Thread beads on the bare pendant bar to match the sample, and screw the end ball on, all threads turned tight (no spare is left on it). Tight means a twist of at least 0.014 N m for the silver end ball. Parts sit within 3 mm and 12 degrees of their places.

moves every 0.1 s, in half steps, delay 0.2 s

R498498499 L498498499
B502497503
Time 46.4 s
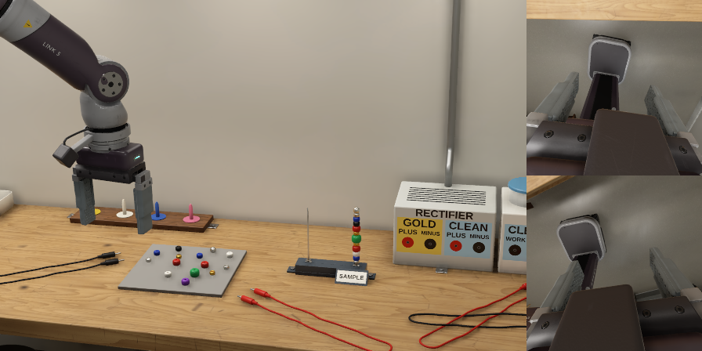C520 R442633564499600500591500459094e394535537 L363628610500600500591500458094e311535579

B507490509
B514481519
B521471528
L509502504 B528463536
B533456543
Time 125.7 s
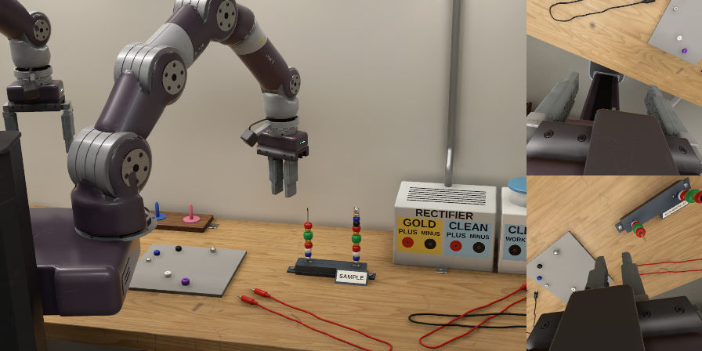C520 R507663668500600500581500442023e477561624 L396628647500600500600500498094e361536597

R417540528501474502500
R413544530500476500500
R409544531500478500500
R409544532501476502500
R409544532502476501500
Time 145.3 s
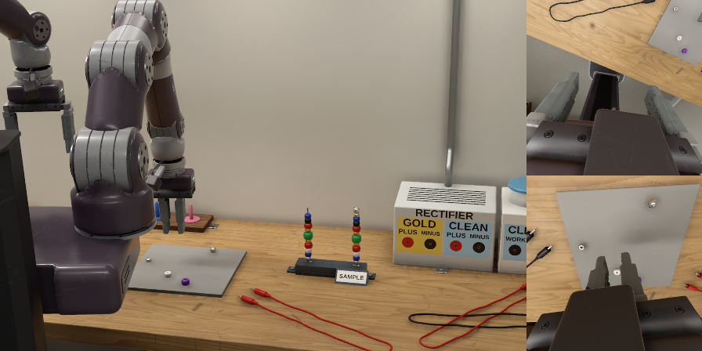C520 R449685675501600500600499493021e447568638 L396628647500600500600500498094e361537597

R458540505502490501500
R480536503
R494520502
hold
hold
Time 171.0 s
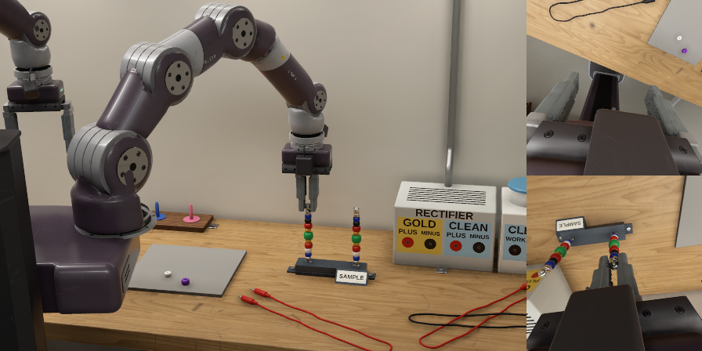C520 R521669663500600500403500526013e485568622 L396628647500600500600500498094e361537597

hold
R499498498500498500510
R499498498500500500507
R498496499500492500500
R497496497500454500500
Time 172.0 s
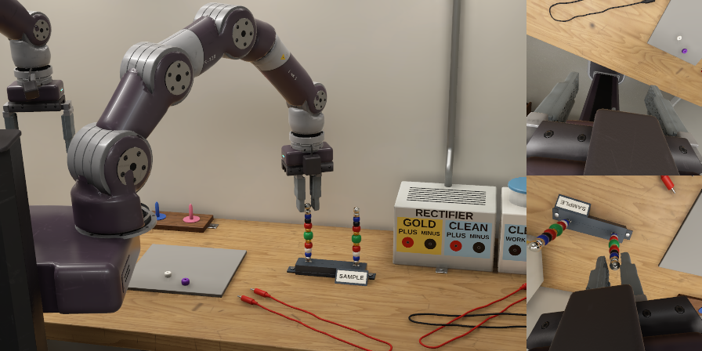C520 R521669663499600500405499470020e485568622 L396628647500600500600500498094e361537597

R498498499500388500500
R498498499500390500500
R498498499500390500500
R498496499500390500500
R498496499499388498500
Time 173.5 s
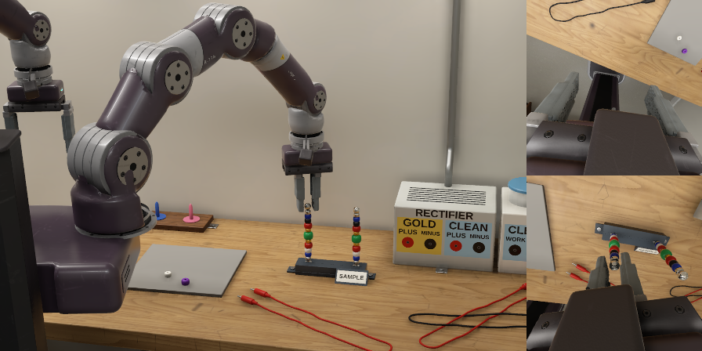C520 R521669663500600500598500522020e485568622 L396628647500600500600500498094e361537597

R498498499500390500500
R499496498499388498500
R499496498499388498500
R497498497500390500500
R497498497500394500500
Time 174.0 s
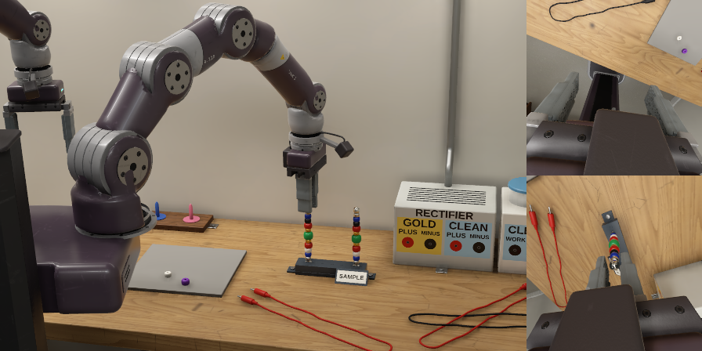C520 R521669663500600500532500595020e485568622 L396628647500600500600500498094e361537597

R498498499499418498500
R499496498499448498500
R498498499500476500500
hold
hold
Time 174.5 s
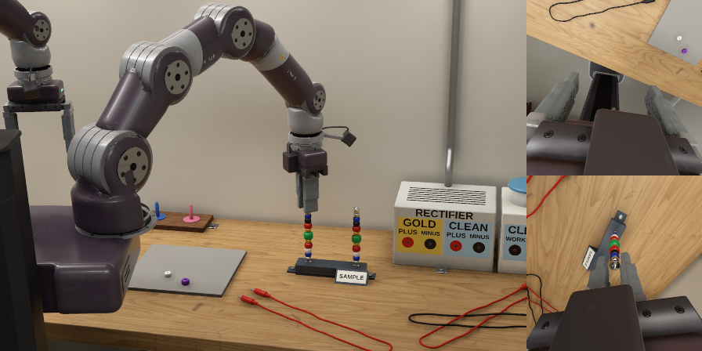C520 R521669663500600500461500592020e485568622 L396628647500600500600500498094e361537597

R499496498502500499480
hold
hold
hold
R497498497500508500500
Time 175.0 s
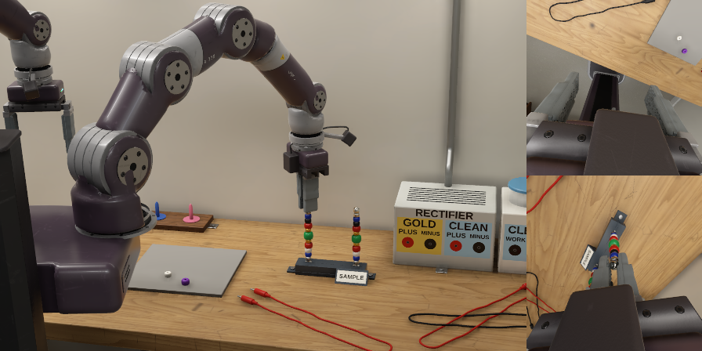C520 R521669663500600500460500592013e485568622 L396628647500600500600500498094e361537597

R497498497500546500500
R498498499500588500500
R498498499500610500500
R498498499500614500500e503496505 Le501502502
R498498499501612502500
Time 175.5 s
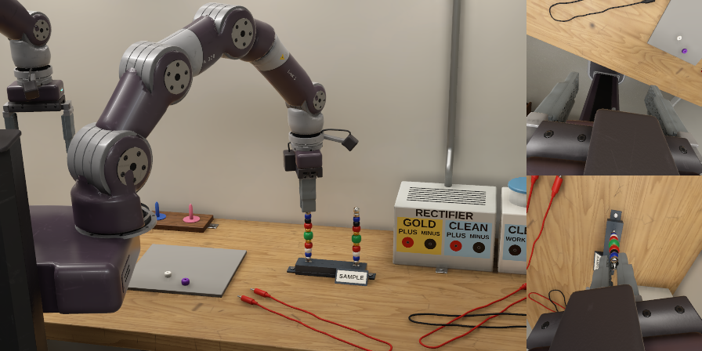C520 R521669663500600500502500600013e485568622 L396628647500600500600500498094e361537597

R498498499501612502500
R498498499500614500500
R498498499500614500500
R498498499500614500500
R498496499502614499500
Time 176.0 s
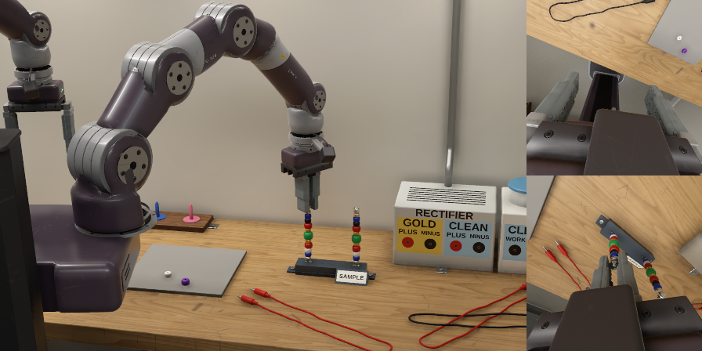C520 R521669663500600500588500548013e485568623 L396628647500600500600500498094e361537597

R498496499502614499500
R499498498500614500500
R499498498501614502500
R497496497502614501500
R497496497502614499500
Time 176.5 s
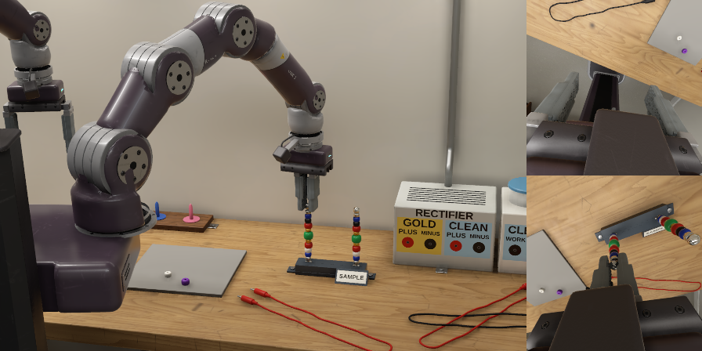C520 R521669663500600499586499449013e485568623 L396628647500600500600500498094e361537597

R498496499500614500500
R498496499500614500500
R499498498502614499500
R499498498502614499500
R499496498502612501500
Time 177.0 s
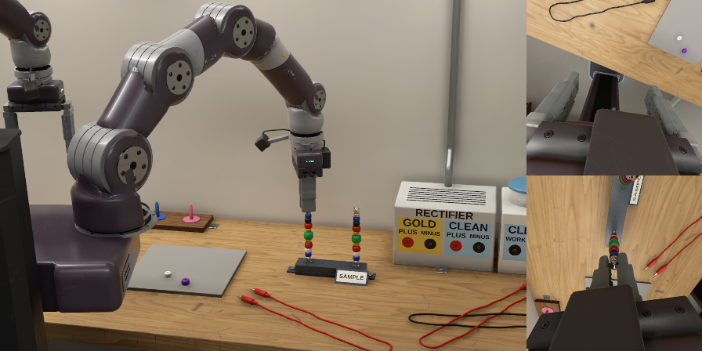C520 R521669663500600499498499400013e485568623 L396628647500600500600500498094e361537597

R498496499502614499500
R498496499500614500500
R498496499500614500500
R498498499502614499500
R498498499502614499500
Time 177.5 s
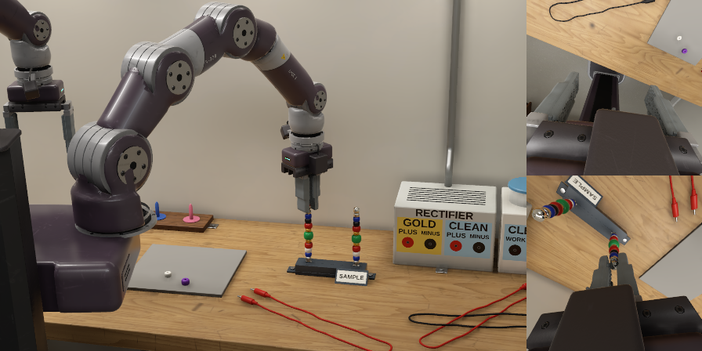C520 R521669663499600499413499451013e485568623 L396628647500600500600500498094e361537597

R497496497500606500500
R499496496500568500500
hold
hold
hold
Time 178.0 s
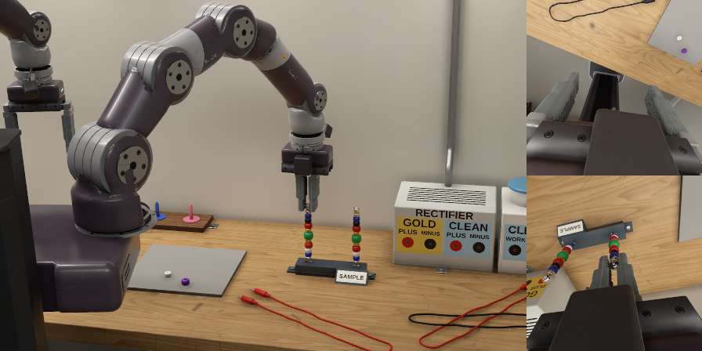C520 R521669663499600500405499531013e485568622 L396628647500600500600500498094e361537597

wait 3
R497496497
hold
hold
R498496499
R498496499500500500510
R498496499500500500507
R498498499500494500500
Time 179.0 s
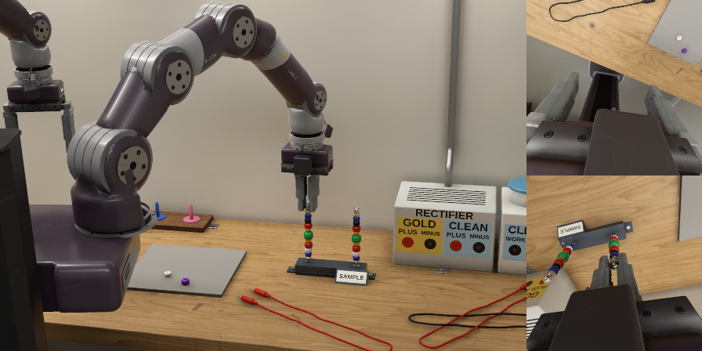C520 R521669662500600500405500530015e485568622 L396628647500600500600500498094e361537597

R498498499499456498500
R498498499499414498500
R499498498500394500500
R499498496500390500500
R499496496500388500500
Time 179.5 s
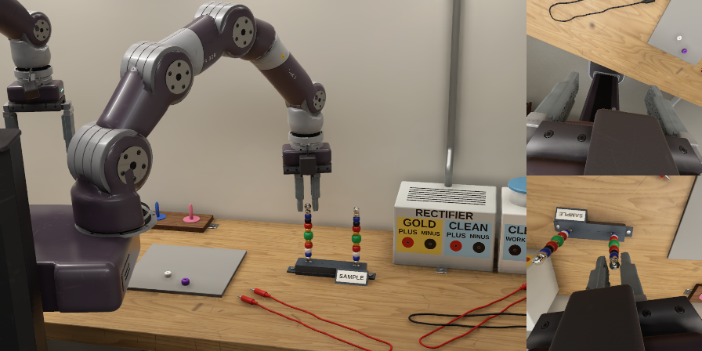C520 R521669663500600500401500489020e485568622 L396628647500600500600500498094e361537597

R498496499500388500500
R498498499500390500500
R498498499500388500500
R498498499500390500500
R498498499500390500500
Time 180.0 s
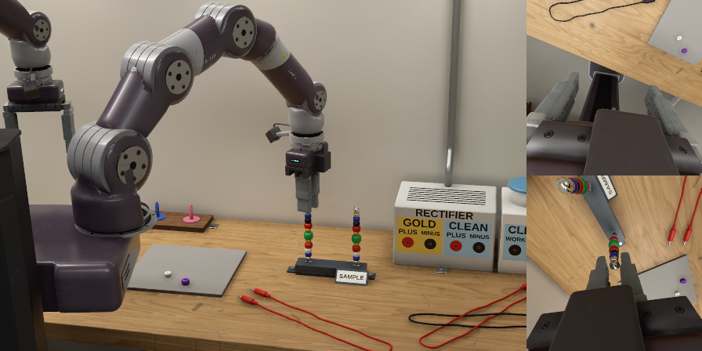C520 R521669662500600500457500410020e485568622 L396628647500600500600500498094e361537597

R498498499499388498500
R498496499499388498500
R497496497500390500500
R497498497500390500500
R498498499500390500500
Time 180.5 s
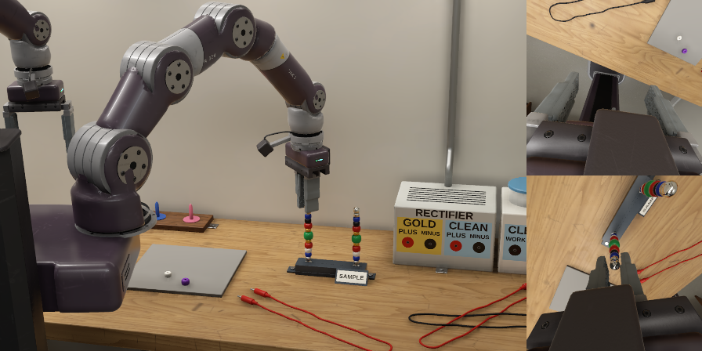C520 R521669663500600500554500416020e485568623 L396628647500600500600500498094e361537597

R498498499499388498500
R498496499499388498500
R497496497500390500500
R498496499500390500500
R499498498499388498500
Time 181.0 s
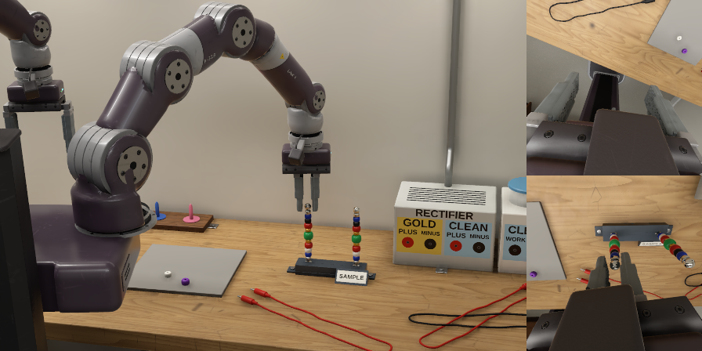C520 R521669663500600500600500502020e485568622 L396628647500600500600500498094e361537597

R497498497499388498500
R497498497500390500500
R498498499500390500500
R499498498500390500500
R499496498499390498500
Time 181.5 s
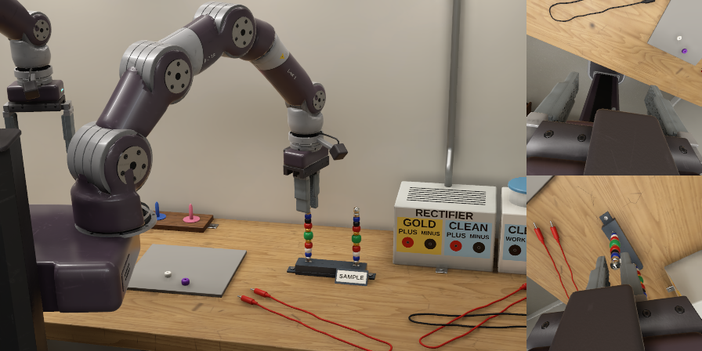C520 R521669663500600500551500586020e485568622 L396628647500600500600500498094e361537597

R497496497499394498500
R497496497500418500500
R498498499500448500500
R499498498502476499500
R498498499502492499500
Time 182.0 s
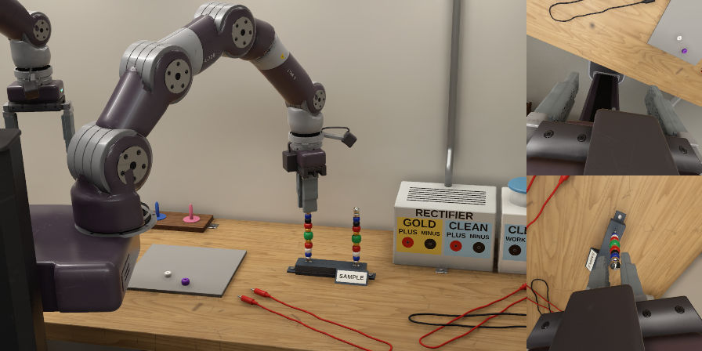C520 R521669662500600500466500594020e485568622 L396628647500600500600500498094e361537597

hold
R498498499500500500480
hold
hold
hold
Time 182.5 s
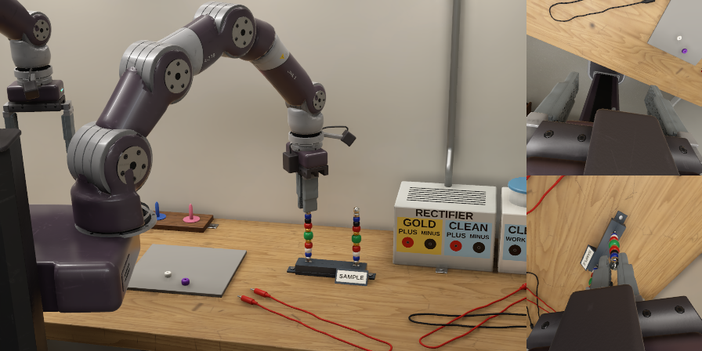C520 R521669663500600500460500592013e485568622 L396628647500600500600500498094e361537597

R497498497500508500500
R497498497500546500500
R498498499500588500500
R498498499500610500500
R498498499500614500500
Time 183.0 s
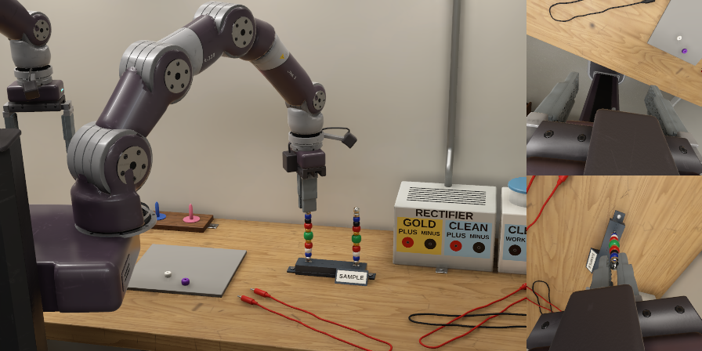C520 R521669662500600500482500598013e485568622 L396628647500600500600500498094e361537597

R498498499500614500500
R498498499501614502500
R499496498501612502500
R499496498500614500500
R498498499500614500500
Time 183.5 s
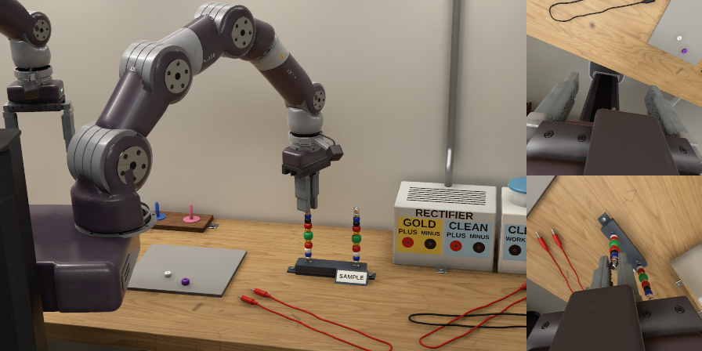C520 R521669663500600500576500565013e485568622 L396628647500600500600500498094e361537597

R497496497500614500500
R497496497500614500500
R499498498500614500500
R499498498502614499500
R498496499502612499500
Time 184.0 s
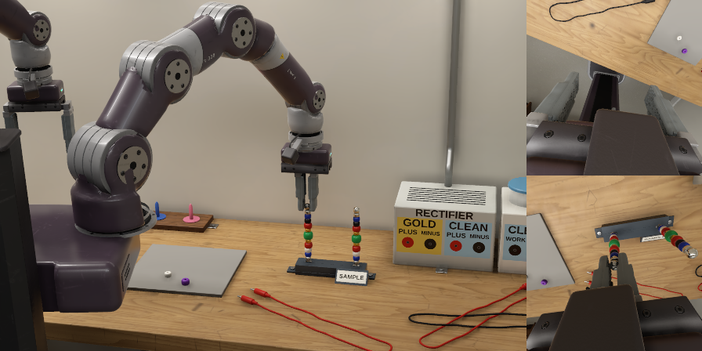C520 R521669663500600499594500467013e485568622 L396628647500600500600500498094e361537597

R498496499500614500500
R498496499500614500500
R499498498502614499500
R499498496502614499500
R499496496502614499500
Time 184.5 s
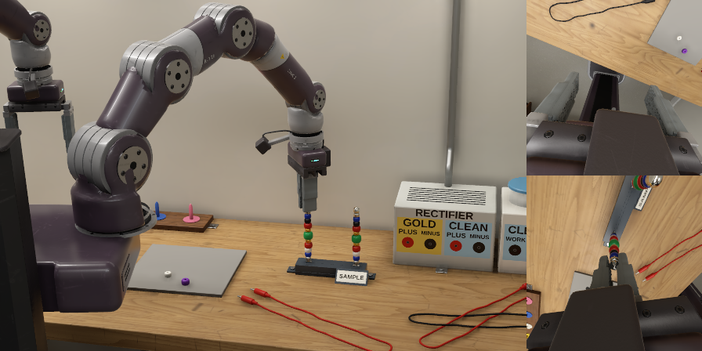C520 R521669663500600499520499402013e485568622 L396628647500600500600500498094e361537597

R498496499500614500500
R498496499501614502500
R498498499502614499500
R497498497502614499500
R498496499500614500500
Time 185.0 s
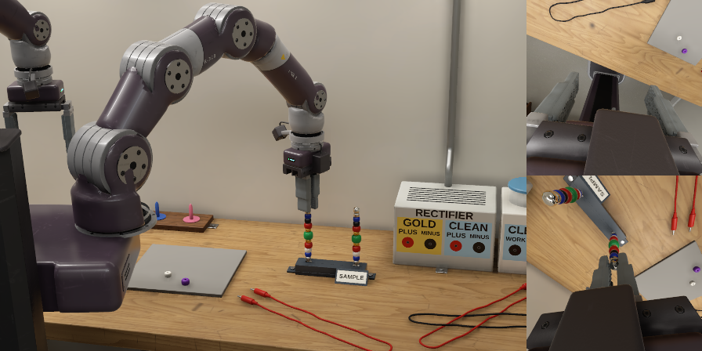C520 R521669663499600500425499434013e485568622 L396628647500600500600500498094e361537597

R498496499500614500500
R498496499500606500500
R498498499502566499500
R498498499502526499500
R497496497
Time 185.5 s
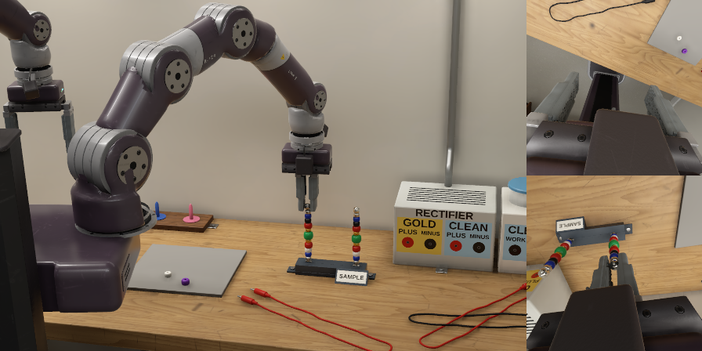C520 R521669663499600500404499526013e485568622 L396628647500600500600500498094e361537597

hold
hold
R499498498500500500510
R499498498500500500507
R498498499500492500500
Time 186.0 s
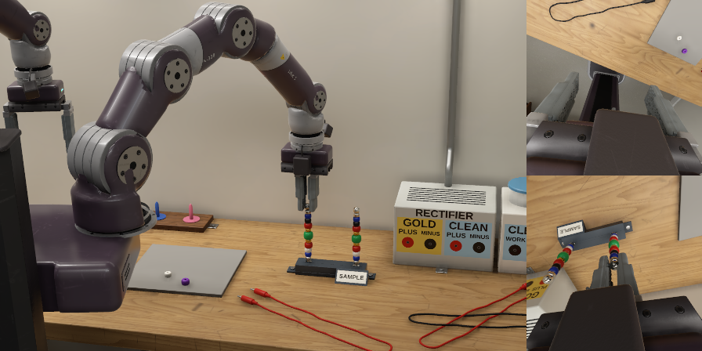C520 R521669662500600501405499531015e485568622 L396628647500600500600500498094e361537597

R498496499499454498500
R498496499499414498500
R497498497500394500500
R497498497500390500500
R499498498500388500500
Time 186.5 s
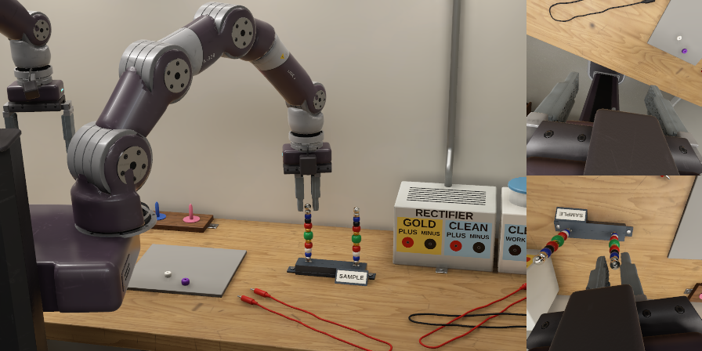C520 R521669663500600500401500490020e485568622 L396628647500600500600500498094e361537597

R498496499499388498500
R498498499499390498500
R498498499500390500500
R498498499500390500500
R499496498500390500500
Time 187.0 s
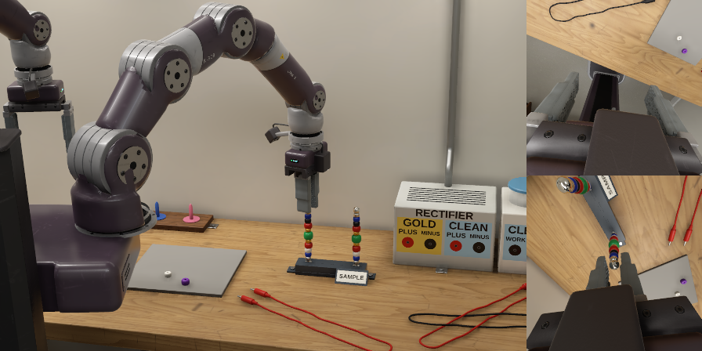C520 R521669663500600500457500410020e485568622 L396628647500600500600500498094e361537597

R498496499499390498500
R498498499499388498500
R498498499500388500500
R498498499498390501500
R497496497499388498500
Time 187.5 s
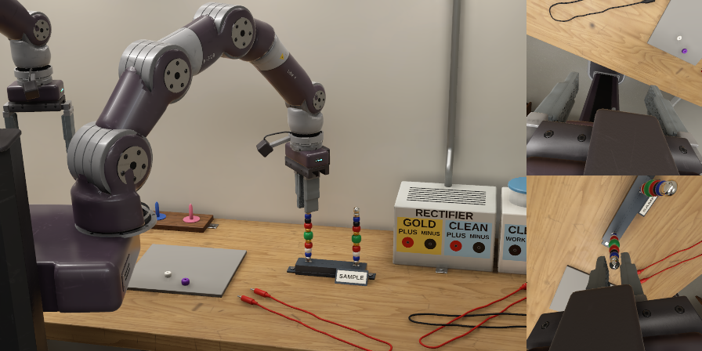C520 R521669663500600500554500416020e485568622 L396628647500600500600500498094e361537597

R497498497499388498500
R497498497500390500500
R498496499500390500500
R499496498500390500500
R499498498499390498500
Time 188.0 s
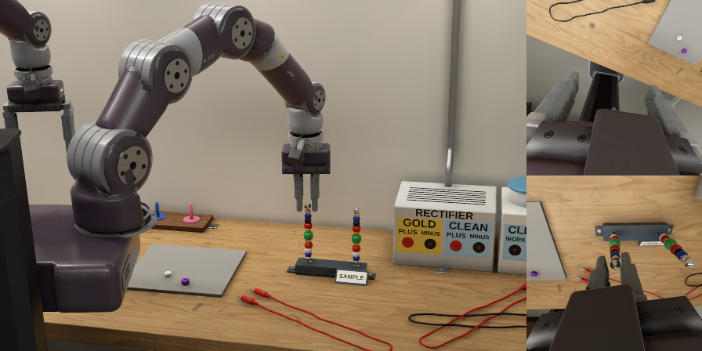C520 R521669663500600500600500502020e485568622 L396628647500600500600500498094e361537597

R498498499499390498500
R498498499500388500500
R497496497500388500500
R497498497499388498500
R497498497499390498500
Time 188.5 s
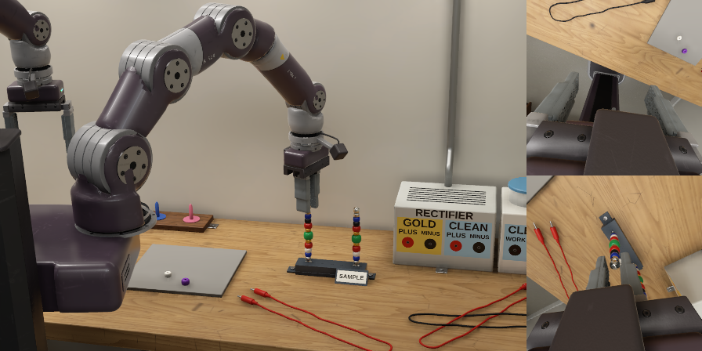C520 R521669663500600500551500586020e485568622 L396628647500600500600500498094e361537597

R499496498500394500500
R499496498500418500500
R498498499500448500500
R498498499500476500500
hold
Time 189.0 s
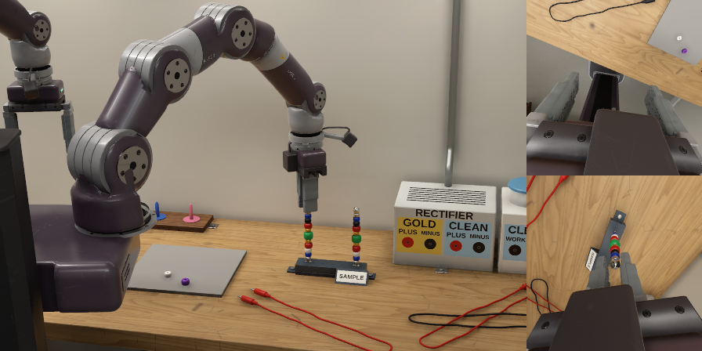C520 R521669662500600500466500594020e485568622 L396628647500600500600500498094e361537597

R497498497502500499500
R497498497502500499480
hold
hold
hold
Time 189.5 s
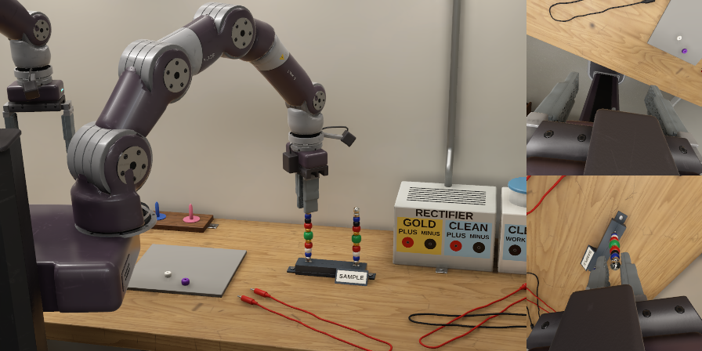C520 R521669662500600500460500592013e485568622 L396628647500600500600500498094e361537597

R498496499500508500500
R498496499500546500500
R498496499500588500500e503496505 Le501502502
R498496499500610500500
R498498499500614500500
